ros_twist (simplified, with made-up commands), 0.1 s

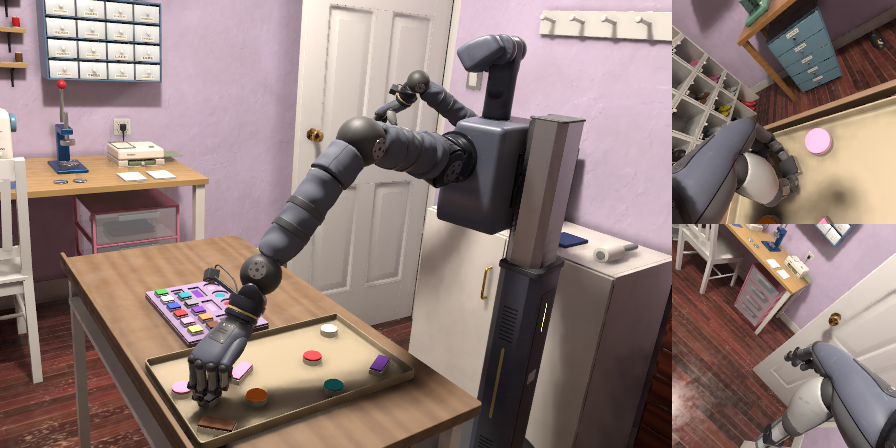R 540 -184 313, 0 0 -100, 100 0 0, 96, tips 15 -12 123, 21 106 124, 4 106 125, -13 107 122, -28 104 102. L 54 871 22, 0 0 -100, 16 -99 0, 10, tips 15 -29 124, 15 -65 125, 7 -43 71, -10 -40 63, -21 -39 57. Camera -648 1389 616, 63 -72 -30, -74 -67 8

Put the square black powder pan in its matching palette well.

right_twist: {linear: {x: 0.000, y: 0.000, z: 0.000}, angular: {x: 0.00, y: 0.00, z: 0.00}}
right_gripper: {position: 0.096}
right_thumb: {thumb_x: 0.000, thumb_y: 0.000, thumb_z: 0.000}
right_index: {index_x: 0.000, index_y: 0.000, index_z: 0.000}
right_middle: {middle_x: 0.000, middle_y: 0.000, middle_z: 0.000}
right_ring: {ring_x: 0.000, ring_y: 0.000, ring_z: 0.000}
right_little: {little_x: 0.000, little_y: 0.000, little_z: 0.000}
left_twist: {linear: {x: 0.000, y: 0.000, z: 0.069}, angular: {x: 0.00, y: 0.00, z: 0.00}}
left_gripper: {position: 0.000}
left_thumb: {thumb_x: 0.000, thumb_y: 0.000, thumb_z: 0.000}
left_index: {index_x: 0.000, index_y: 0.000, index_z: 0.000}
left_middle: {middle_x: 0.000, middle_y: 0.000, middle_z: -0.012}
left_ring: {ring_x: 0.000, ring_y: 0.001, ring_z: -0.012}
left_little: {little_x: 0.000, little_y: 0.000, little_z: 0.000}
